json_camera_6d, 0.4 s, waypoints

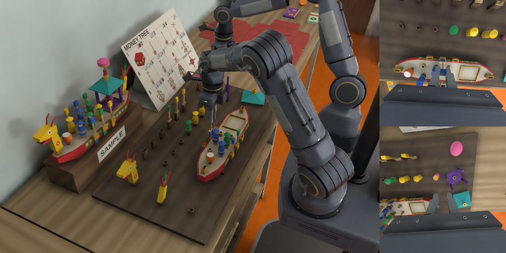R 121 -230 1458, 0 76 65, 44 -58 69, 22. L 74 -31 1292, 1 76 65, 44 -58 68, 13. Base. Camera 1746, 0 -76 -65
{"right": {"position": [0.121, -0.230, 1.458], "rotation": [-0.898, -0.286, 0.333, 0.440, -0.581, 0.685], "gripper": 0.022}, "left": {"position": [0.074, -0.031, 1.292], "rotation": [-0.897, -0.279, 0.341, 0.441, -0.584, 0.681], "gripper": 0.013}, "base": [0.000, 0.000, 0.000]}

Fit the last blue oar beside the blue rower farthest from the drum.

{"right": {"position": [0.121, -0.230, 1.458], "rotation": [-0.898, -0.286, 0.334, 0.440, -0.581, 0.685], "gripper": 0.022}, "left": {"position": [0.074, -0.023, 1.299], "rotation": [-0.897, -0.278, 0.342, 0.441, -0.584, 0.681], "gripper": 0.010}, "base": [0.000, 0.000, 0.000]}
